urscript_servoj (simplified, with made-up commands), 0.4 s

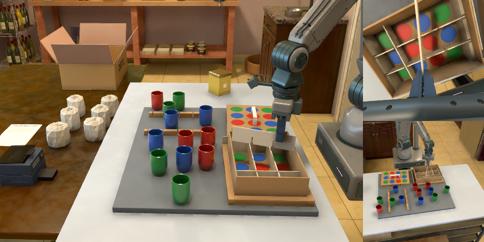R joints -25 7 6 125 -1 48 51, 378 191 145, 0 0 -100, -32 -95 0, 2. Torso joints 572. Base. Camera 613 1116 632, 3 -90 -43, -100 -4 0
servoj([-0.4349, 0.1255, 0.1117, 2.1760, -0.0181, 0.8382, 0.8823])
rq_move(252)
set_torso([0.572])
set_base([0.000, 0.000, 0.0000])

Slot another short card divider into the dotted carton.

servoj([-0.4465, 0.1295, 0.1235, 2.1889, -0.0146, 0.8255, 0.8817])
rq_move(249)
set_base([0.000, 0.000, -0.0002])
